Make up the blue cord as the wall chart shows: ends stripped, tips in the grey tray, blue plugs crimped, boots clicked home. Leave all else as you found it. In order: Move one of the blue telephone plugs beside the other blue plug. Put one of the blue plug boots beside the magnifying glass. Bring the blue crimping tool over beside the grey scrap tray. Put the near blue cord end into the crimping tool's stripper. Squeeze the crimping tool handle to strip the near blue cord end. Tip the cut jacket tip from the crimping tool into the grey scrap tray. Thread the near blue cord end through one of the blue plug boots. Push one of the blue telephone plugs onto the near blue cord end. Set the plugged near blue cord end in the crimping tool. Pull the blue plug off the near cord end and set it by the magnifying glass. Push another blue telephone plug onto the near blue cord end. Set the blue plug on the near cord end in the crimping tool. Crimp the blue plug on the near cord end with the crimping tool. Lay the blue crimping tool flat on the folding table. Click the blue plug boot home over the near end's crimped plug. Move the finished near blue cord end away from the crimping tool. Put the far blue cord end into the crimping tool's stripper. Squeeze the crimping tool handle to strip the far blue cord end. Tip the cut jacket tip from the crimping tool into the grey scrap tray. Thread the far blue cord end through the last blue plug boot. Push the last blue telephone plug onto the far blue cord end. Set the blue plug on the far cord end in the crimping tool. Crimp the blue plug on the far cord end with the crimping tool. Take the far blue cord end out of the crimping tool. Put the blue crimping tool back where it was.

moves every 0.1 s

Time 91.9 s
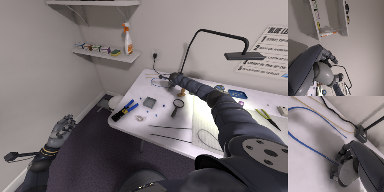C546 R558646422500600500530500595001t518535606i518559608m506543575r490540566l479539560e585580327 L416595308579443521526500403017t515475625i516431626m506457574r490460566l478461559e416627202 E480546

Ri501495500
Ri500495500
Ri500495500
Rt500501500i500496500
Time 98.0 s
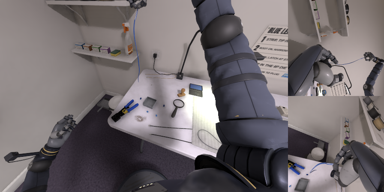C546 R491507376500600500419500559000t518537606i519552608m506544565r490542557l478541552e553518333 L416595308579443521526500403017t515475625i516431626m506457574r490460566l478461559e416627202 E480546

R467499466500487500500e487499500
R467498466499487500500
R467498465499487501500
R467498465500487501500
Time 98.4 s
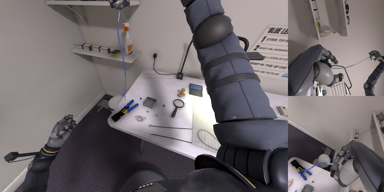C546 R477506361500600500409500542000t518537606i519552608m506544565r490542557l478541552e547517333 L416595308579443521526500403017t515475625i516431626m506457574r490460566l478461559e416627202 E480546

R468498466500487500500
R468498466499487500500e479495495
R468499466499487500500e485490493
R469502466500487500500e491488492
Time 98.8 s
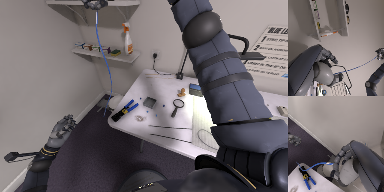C546 R463505346500600500403500523000t518537606i519552608m506544565r490542557l478541552e538515331 L416595308579443521526500403017t515475625i516431626m506457574r490460566l478461559e416627202 E480546

R471506466500487500500e489494494
R475514466500487501500
R476523467499488501500
R479530468499489500500
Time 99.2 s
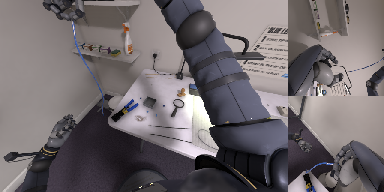C546 R451511331500600500400500504000t518537606i519552608m506544565r490542557l478541552e533516330 L416595308579443521526500403017t515475625i516431626m506457574r490460566l478461559e416627202 E480546

R481533467500489500500
R483535469500489501500
R485536473499489500500
R489537482499492500500e495521506
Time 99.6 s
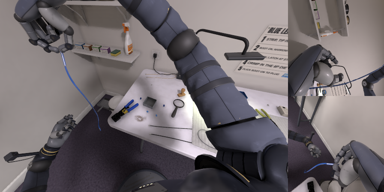C546 R443526318500600500401500487000t518537606i519552608m506544565r490542557l478541552e529526333 L416595308579443521526500403017t515475625i516431626m506457574r490460566l478461559e416627202 E480546

R493538491500495500500
R497539497500497500500
R499539500499497501500
R499540501499497500500
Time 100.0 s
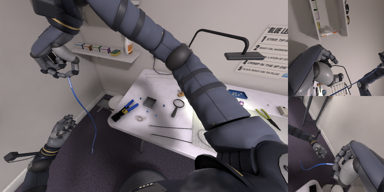C546 R441543315500600500402500481000t518537606i519552608m506544565r490542557l478541552e530537336 L416595308579443521526500403017t515475625i516431626m506457574r490460566l478461559e416627202 E480546

R499540501500497500500
R498540500500497500500
R498540500500497500500e506522503
R499540501500497500500
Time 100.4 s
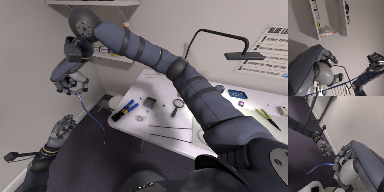C546 R440561316500600500403500476000t518537606i519552608m506544565r490542557l478541552e532548338 L416595308579443521526500403017t515475625i516431626m506457574r490460566l478461559e416627202 E480546

R499538501500497500500
R499530500
R500520500
R500510500
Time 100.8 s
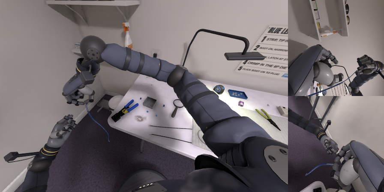C546 R440575316500600499404500474000t518537606i519552608m506544565r490542557l478541552e534556338 L416595308579443521526500403017t515475625i516431626m506457574r490460566l478461559e416627202 E480546

hold
hold
Ri500498499
R501501500
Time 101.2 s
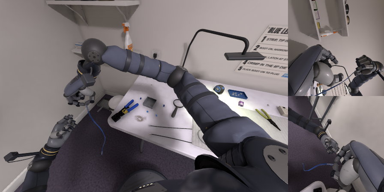C546 R440575316500600500404500474000t518537606i519552608m506544565r490542557l478541552e534557338 L416595308579443521526500403017t515475625i516431626m506457574r490460566l478461559e416627202 E480546

R501507500
R500512500
R500509500
hold
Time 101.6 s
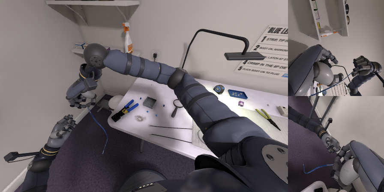C546 R440579316500600499404500474000t518537606i519553608m506544565r490542557l478541552e535559338 L416595308579443521526500403017t515475625i516431626m506457574r490460566l478461559e416627202 E480546

hold
R500500499
hold
hold
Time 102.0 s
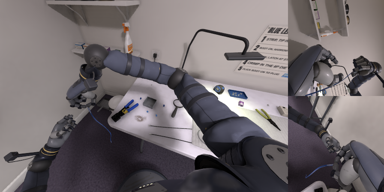C546 R440579316500600500404500474000t518537606i519553608m506544565r490542557l478541552e535559338 L416595308579443521526500403017t515475625i516431626m506457574r490460566l478461559e416627202 E480546

hold
hold
hold
hold
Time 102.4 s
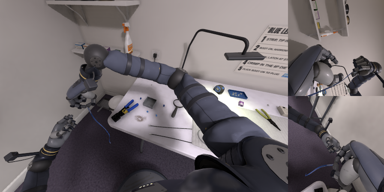C546 R440579316500600500404500474000t518537606i519553608m506544565r490542557l478541552e535559338 L416595308579443521526500403017t515475625i516431626m506457574r490460566l478461559e416627202 E480546

hold
hold
hold
hold
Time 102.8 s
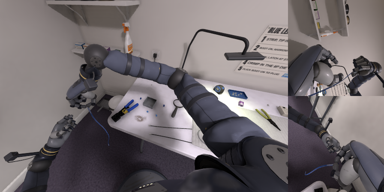C546 R440579316500600500404500474000t518537606i519553608m506544565r490542557l478541552e535559338 L416595308579443521526500403017t515475625i516431626m506457574r490460566l478461559e416627202 E480546

Rt500504498i501496499
hold
hold
hold
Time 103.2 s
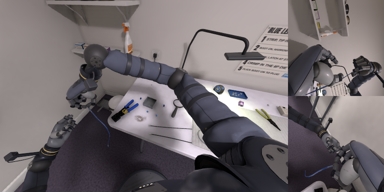C546 R440579316500600500404500474000t518537606i519552609m506544565r490542557l478541552e535559338 L416595308579443521526500403017t515475625i516431626m506457574r490460566l478461559e416627202 E480546

Rt501505498i501496497
hold
hold
hold
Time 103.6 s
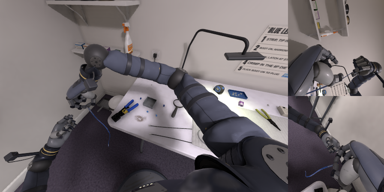C546 R440579316500600500404500474000t518538606i520553609m506544565r490542557l478541552e535559338 L416595308579443521526500403017t515475625i516431626m506457574r490460566l478461559e416627202 E480546

hold
hold
hold
hold
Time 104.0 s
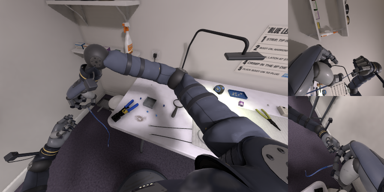C546 R440579316500600500404500474000t518538606i520553609m506544565r490542557l478541552e535559338 L416595308579443521526500403017t515475625i516431626m506457574r490460566l478461559e416627202 E480546

hold
hold
hold
hold
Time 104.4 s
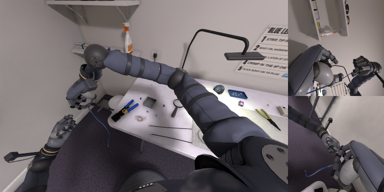C546 R440579316500600500404500474000t518538606i520553609m506544565r490542557l478541552e535559338 L416595308579443521526500403017t515475625i516431626m506457574r490460566l478461559e416627202 E480546

hold
L520497503495497495500t500496499i500503499
L541493506491493491500t500492498i500507498m500500498r500500498l501500499
L550490506489492489500t500498500i500502500m500499500r500499500l501500500
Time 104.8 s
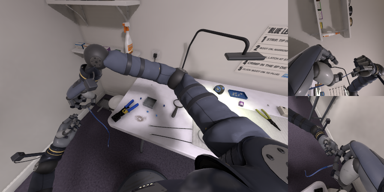C546 R440579316500600499404500474000t518538606i520553609m506544565r490542557l478541552e535559338 L424593310574439529530492405011t515472624i516434625m506457574r490460565l478461559e422628198 E480546

L546490506489493489500t500496500i500503500m500500499r500500499l500500499
L529492505493495493500t500496499i500504499m500500497r500500497l500500497
L513494503t500502500i499499500m500500501r500500501l500500501
L507495503t500503501i499498501
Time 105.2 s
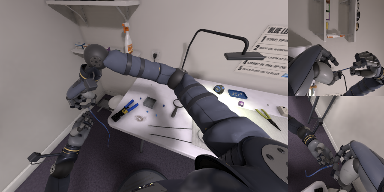C546 R440579316500600500404500474000t518538606i520553609m506544565r490542557l478541552e535559338 L437590313564435541536478409007t515468623i516437624m507457572r490460564l479461557e429628193 E480546

L506494504r500500502l500500502
L506493504r500500501e493500504
L506494503e494500503
L503497502e497500502
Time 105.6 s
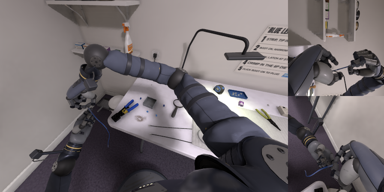C546 R440579316500600500404500474000t518538606i520553609m506544565r490542557l478541552e535559338 L440587314565435540536479409011t515472625i515435626m507457574r490460566l478461560e427628195 E480546

Le499500501
L500500500
Rt502504498i500495496
Lt500495500i501505500
